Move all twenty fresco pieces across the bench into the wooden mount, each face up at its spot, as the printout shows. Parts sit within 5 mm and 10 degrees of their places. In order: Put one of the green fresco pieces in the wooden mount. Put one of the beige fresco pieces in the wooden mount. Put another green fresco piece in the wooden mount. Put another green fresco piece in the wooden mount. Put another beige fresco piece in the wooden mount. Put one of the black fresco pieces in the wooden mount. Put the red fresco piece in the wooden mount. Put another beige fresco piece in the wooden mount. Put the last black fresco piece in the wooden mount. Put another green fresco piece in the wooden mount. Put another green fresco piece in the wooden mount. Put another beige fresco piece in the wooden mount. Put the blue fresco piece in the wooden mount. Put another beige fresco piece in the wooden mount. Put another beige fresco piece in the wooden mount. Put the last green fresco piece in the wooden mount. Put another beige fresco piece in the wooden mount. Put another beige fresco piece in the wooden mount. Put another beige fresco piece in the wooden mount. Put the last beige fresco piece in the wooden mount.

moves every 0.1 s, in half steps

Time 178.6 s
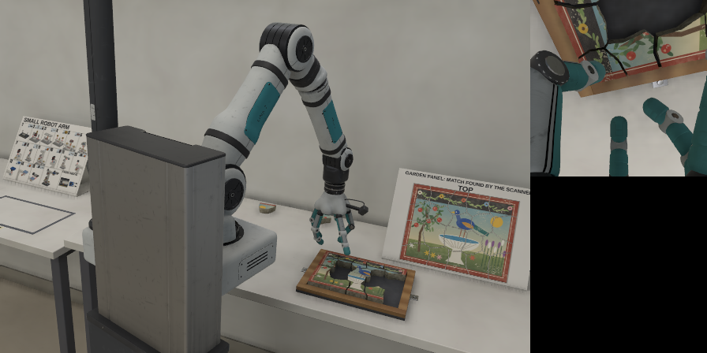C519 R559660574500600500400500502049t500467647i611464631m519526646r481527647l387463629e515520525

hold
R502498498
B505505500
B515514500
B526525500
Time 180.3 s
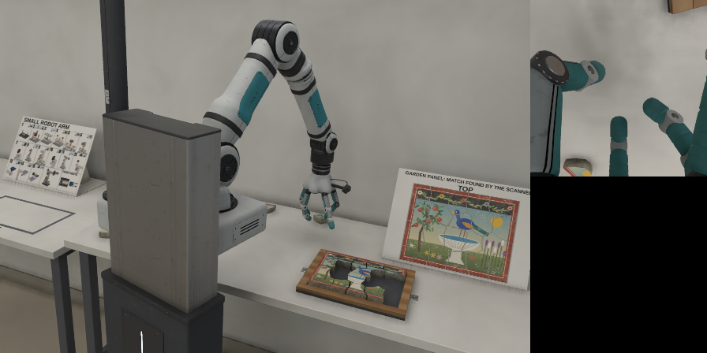C519 R554660616500600500400500501049t500467647i611464631m519526646r481527647l387463629e510520566

hold
hold
hold
R491500511500508500500t500497500m502503500r498502500
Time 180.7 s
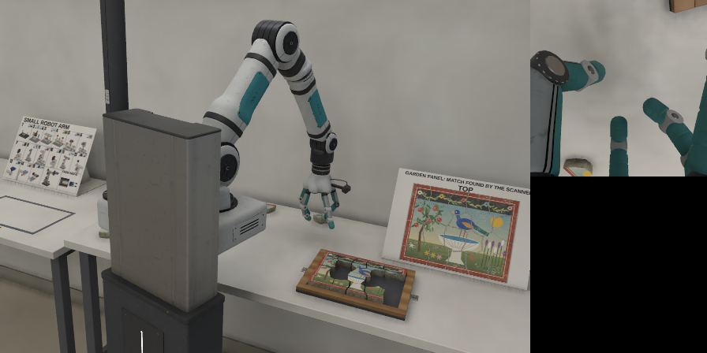C519 R553660616500600500400500502049t500467647i611464631m519526646r481527647l387463629e510520567

R480502528500520500500t500494500m504506500r496505500
R467504547500536500500t500491500m505507500r495507500
R458506559500550500500
R451508566500558500500
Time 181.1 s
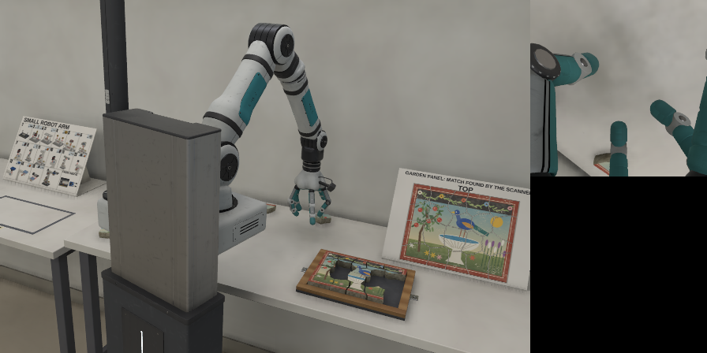C519 R546662627500600499405501532066t500458647i611464631m524533646r476533647l387463629e507522572

R449506570502562500500t500499500
R449506572502564500500
R449508572502564500500
R449508572502564500500
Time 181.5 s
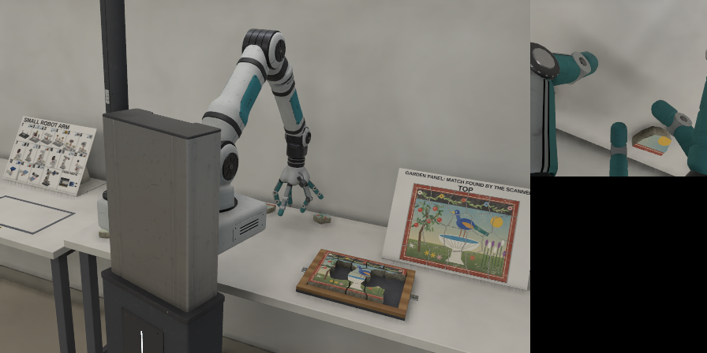C519 R534664644501600500431501572067t500458647i611464631m525534646r476534647l387463629e502526580

R449506572502564500500
R449506572502564502500
R451506570502564502500
R451508570500564500500
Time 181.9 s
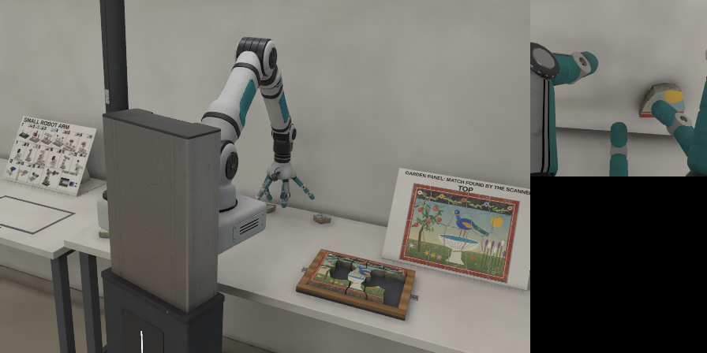C519 R523665660501600499473501596068t500458647i611464631m525534646r476534647l387463629e498532589

R451506570500564500500
R456506561502562500500
R464504551502556500500
R473502536502540502500
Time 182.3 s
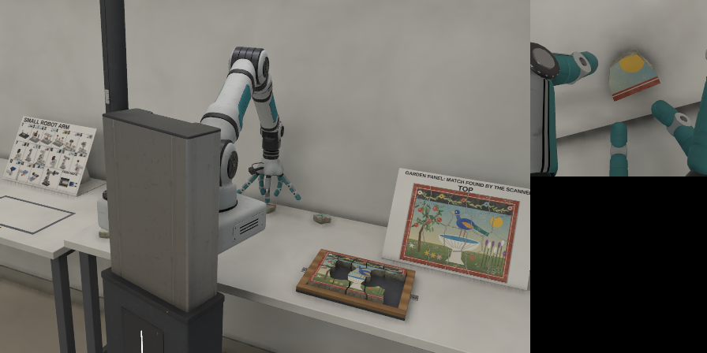C519 R514667673501600499516501599068t500458647i611464631m525534646r476534647l387463629e493539596

R482500523502524502500
R491500511502512500500
hold
hold
hold
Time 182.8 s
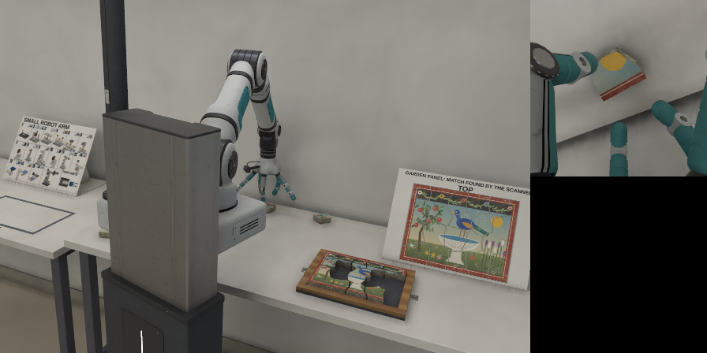C519 R512667675501600500524500597068t500458647i611464631m525534646r476534647l387463629e492541598

hold
R502512496500504500500
R502526496500506500500
R502540496500506500500
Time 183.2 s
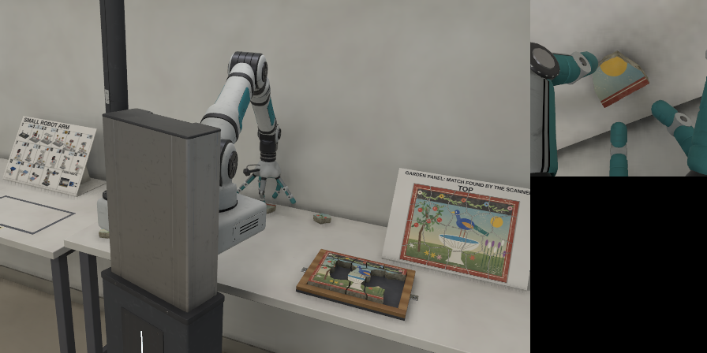C519 R512672675501600500527500596068t500458647i611464631m525534646r476534647l387463629e492543599

R500544496
R500538496
R500524498
R502512498
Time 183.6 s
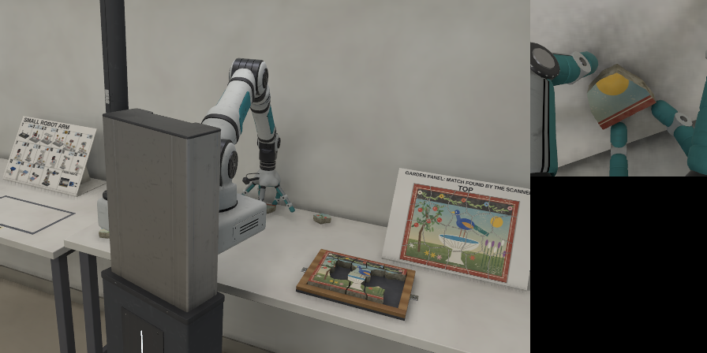C519 R512679675501600499528500596068t500458647i611464631m525534646r476534647l387463629e493548601

hold
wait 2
Rt500504500i502500498m498498500r502496500
Rt500506500m497496500r503495500
Rr503495500
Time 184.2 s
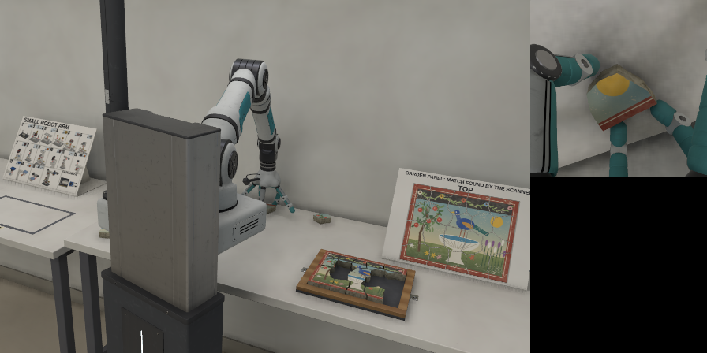C519 R512679675501600500527500596062t500461647i611464631m523532646r477531647l387463629e493548602

Rt500506500i502499498m497496500r504495500
Rt500506500m497496500r504495500
R500498496t500506500r502498500
Rt500502499m500499500r501498499
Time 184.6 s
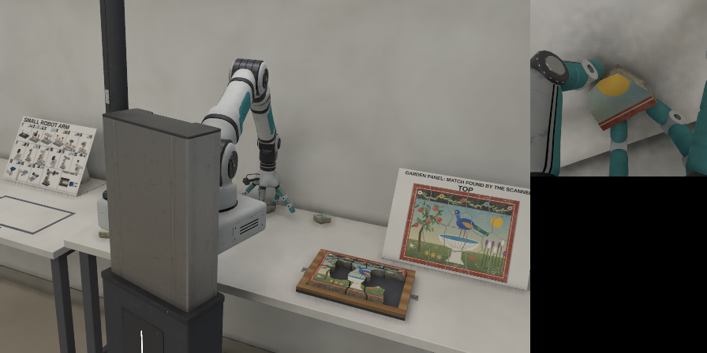C519 R512679675501600500527500596054t500466648i611464631m521529647r480529648l387463629e493548602

Rt500505498i501500499m498497499r503495498l501501501
R500498498t500508497i498501502m496494498r505492497l506502505
Rt500510496i494502505m495493497r506491496
Ri493502506l506502505
Ri502499498m496494497r505492497l498499498
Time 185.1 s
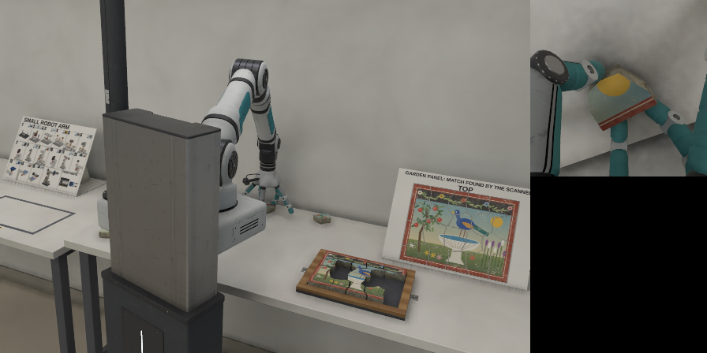C519 R512679675501600500527500596051t500467647i606466635m520528646r481527647l393465634e493548602

Ri502499498m497494498r504492497l498499498
Rr503493498l498499498
Ri502499498m498494498l498500498
Ri502499498
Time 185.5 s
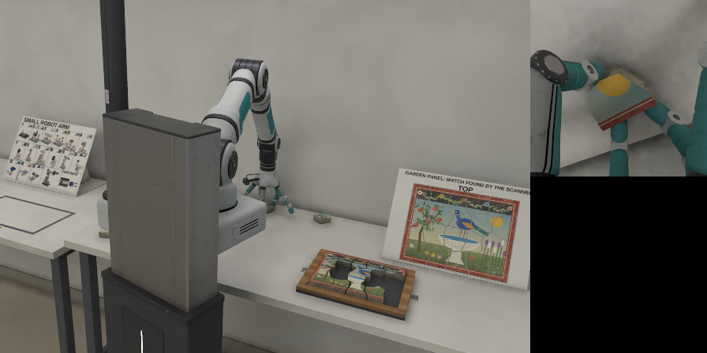C519 R512679675501600500527500596051t500467647i606465635m519528646r481528647l391465632e493548602

Ri502500498
hold
hold
hold
hold
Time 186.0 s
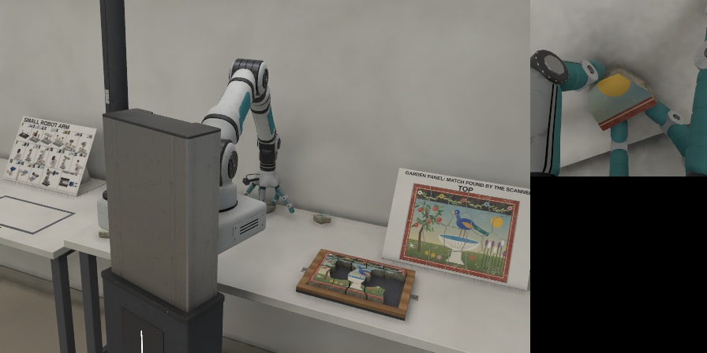C519 R512679675501600500527500596051t500467647i604467637m520528646r481528647l390465631e493548602

R500474498
R502452496
R511444483502502502500
R523450464500504502500
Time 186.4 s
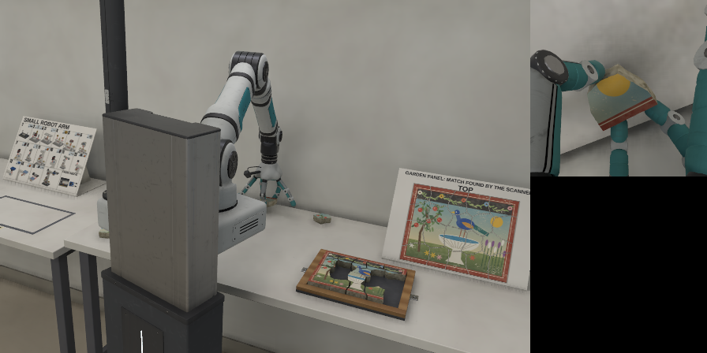C519 R514671673500600500528500596051t500467647i604467637m520528646r481528647l390465631e493542598

R542460443500510500500
R556474424500516500500
R562484413500522500500
R561490411500526500500
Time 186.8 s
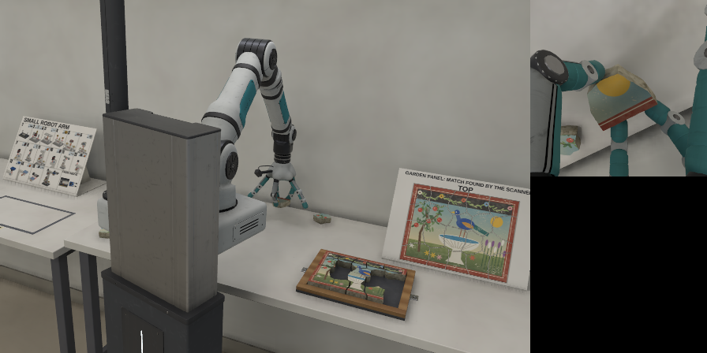C519 R526666657500600501541499591051t500467647i604467637m520528646r481528647l390465631e498533589

R561494411498532500500
R563496411498536500500
R564498413500536500500
R563498411500536500500
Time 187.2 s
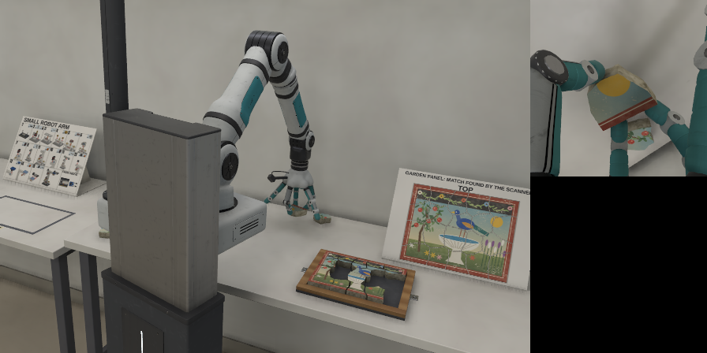C519 R540666638500600501564500577051t500467647i604467637m520528646r481528647l390465631e505527580

R563496411498538500500
R563498411498538500500
R564498413500536498500
R563498411500536498500
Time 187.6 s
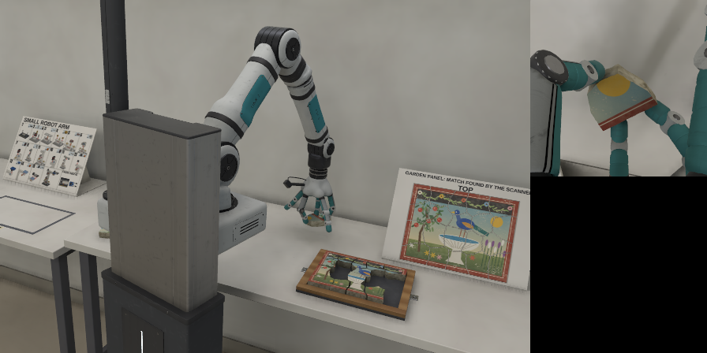C519 R554665619500600500583500556051t500467647i604467637m520528646r481528647l390465631e511524571

R563496411498536500500
R564498413498536500500
R562500413498536498500
R561498411500536498500
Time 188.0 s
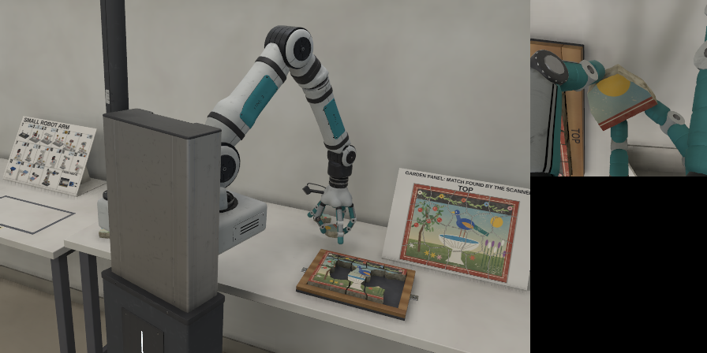C519 R568666600500600500595500532051t500467647i604467637m520528646r481528647l390465631e518522563

R561496411500536500500
R564498413498538500500
R564498413498538500500
R562498413500536498500
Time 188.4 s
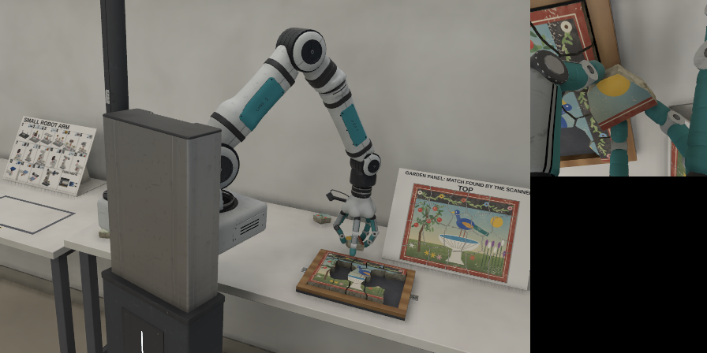C519 R582665581499600500600501504051t500467647i604467637m520528646r481528647l390465631e525523553

R561498411500536498500
R562500413498536500500
R562500413498534500500
R562502415498532498500
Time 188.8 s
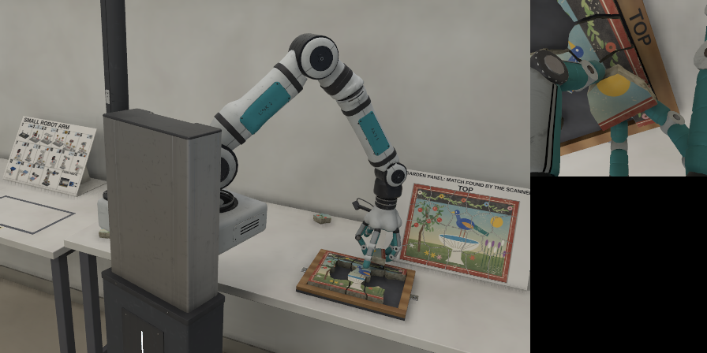C519 R596666562499600500597501477051t500467647i604467637m520528646r481528647l390465631e532525544

R556506422498528498500
R547510432500524500500
R532514451500516498500
R518516471500508498500
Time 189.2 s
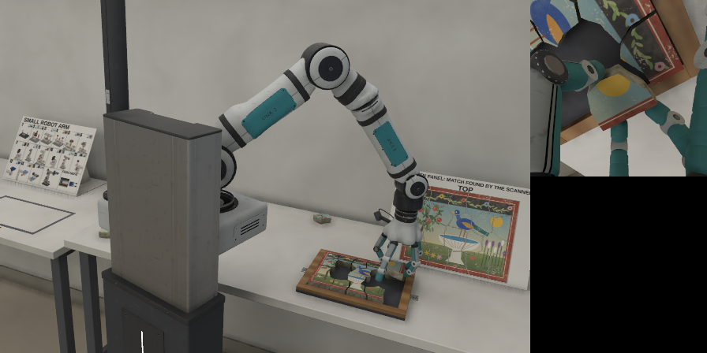C519 R605669550499600500593501463051t500467647i604467637m520528646r481528647l390465631e538530538

R507510487
R500504498498502500500
hold
hold
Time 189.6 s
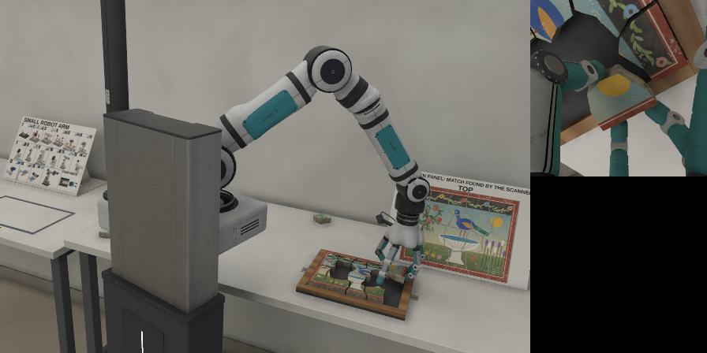C519 R606670549499600499592500461051t500467647i604467637m520528646r481528647l390465631e539532537

hold
hold
R496496500
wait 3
R498500500
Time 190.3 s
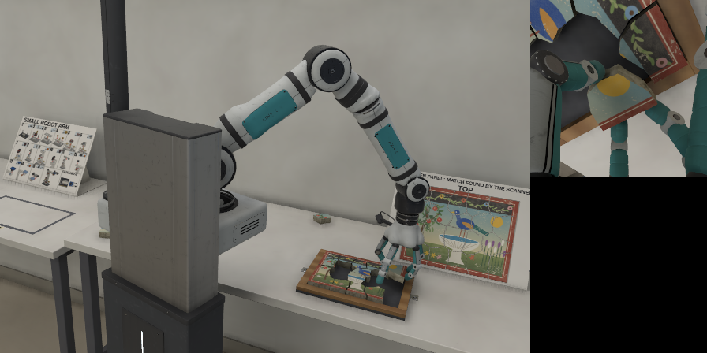C519 R606670549499600499592500461051t500467647i604467637m520528646r481528647l390465631e539531537

R496504500500498500500
R496506500
R498506500
R498508500
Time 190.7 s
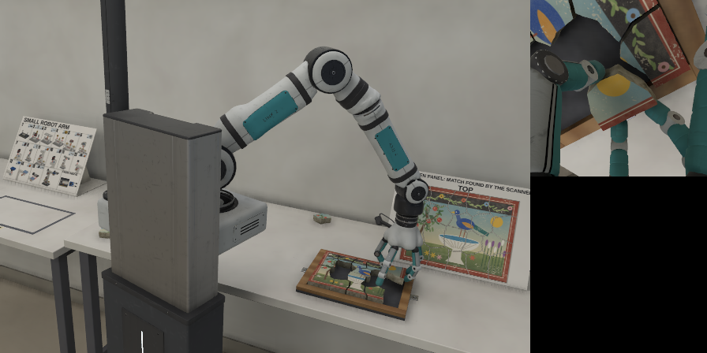C519 R606672549499600499593500462051t500467647i604467637m520528646r481528647l390465631e540532538

R498508498
R498506498
R498506500
R498508500
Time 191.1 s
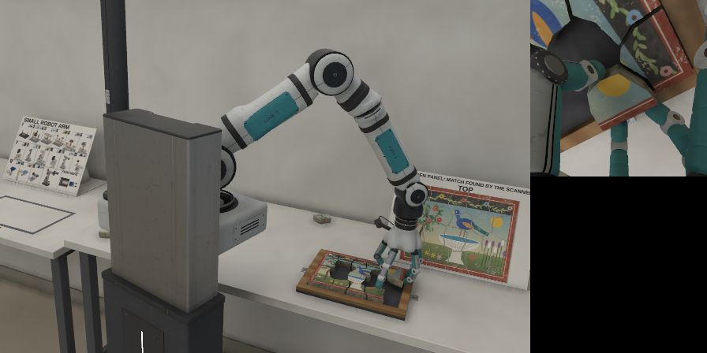C519 R606674549499600499593500462051t500467647i604467637m520528646r481528647l390465631e541533538

R498508500
R498506498
R498506498
R498504498
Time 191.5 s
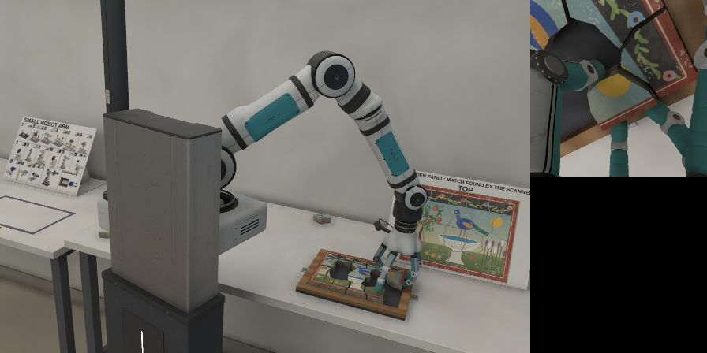C519 R606676549499600499593500462051t500467647i604467637m520528646r481528647l390465631e542535538

hold
R498498500
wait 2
Rt500505498i501499499m499497499r502496499l499500499
Rt500501500i501500500m500499500r500499500l499500500
Rt500499500m500501500r500501500l500500501
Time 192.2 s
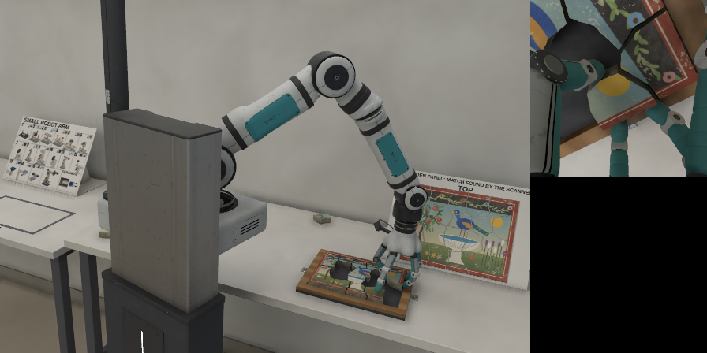C519 R606676549499600499593500462053t500466647i603467638m520529646r480528647l388464630e542535538

Ri501500499m501501500r499501500l501500501
Rt500499500l501500500
Rm501501500r499501500l501500500
Rt500497500m502502500r498503500
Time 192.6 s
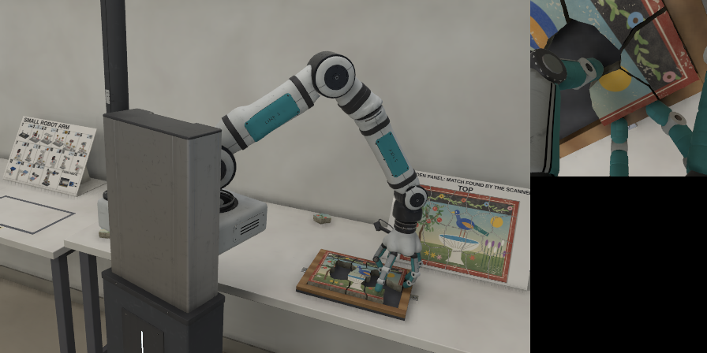C519 R606676549499600499593500462056t500464647i604467637m521530646r480530647l390465631e542535538

Rm502502500
Ri503499498r498502500l499499499
Ri506498495m501500500l498499499
Ri507497494r499500499
Rl499500499
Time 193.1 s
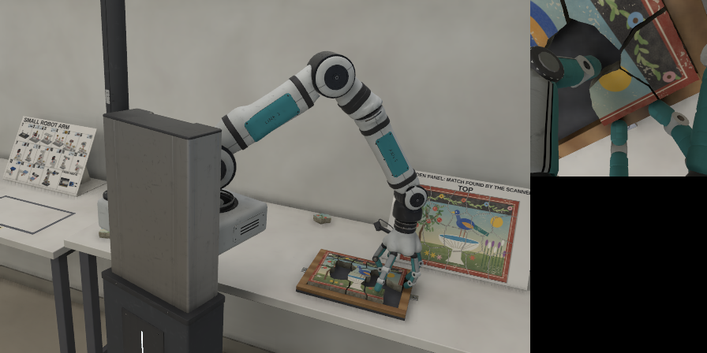C519 R606676549499600499593500462061t500462647i608465634m523531646r478532647l387463629e542535538

hold
Ri503499497
hold
R498486500t500497499m501502500r499502500
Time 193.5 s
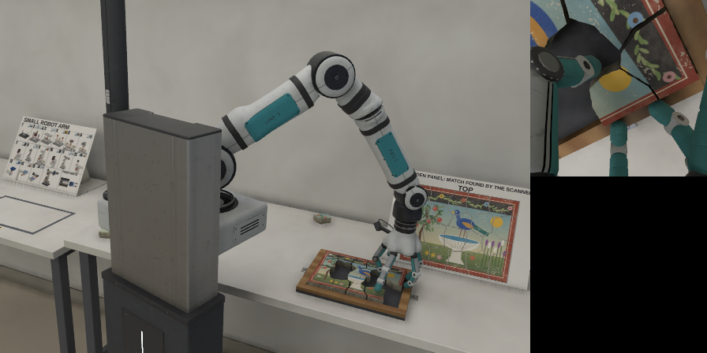C519 R606676549499600499593500462061t500462647i611464631m523531646r477532646l388464629e542535538

R498466500i503499497
R485452513500498500500t500498500i503499497
R465450537500496500500
R446458558500490500500
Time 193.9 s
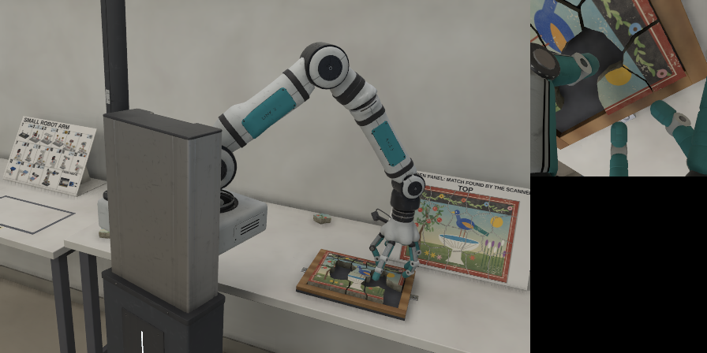C519 R602668553499600499593500464065t500459647i611464631m524533647r476533646l388464629e536529539

R435472571500484500500
R428484578500478500500
R424492580500474500500
R426496580502468500500
